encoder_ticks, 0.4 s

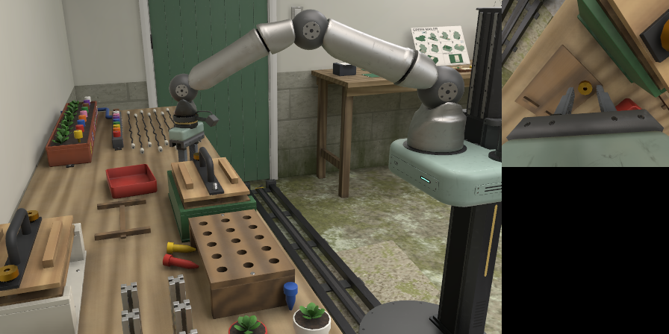R joints 16 60 1 59 -1 61 24, 695 -186 45, 0 0 -100, 63 78 1, 42. Torso joints 502. Camera 849 1090 486, -24 -91 -33, -96 26 -3
2235,2730,2060,2721,2039,2739,2317,42,502

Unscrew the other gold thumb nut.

2180,2669,1998,2747,2092,2776,2690,49,502
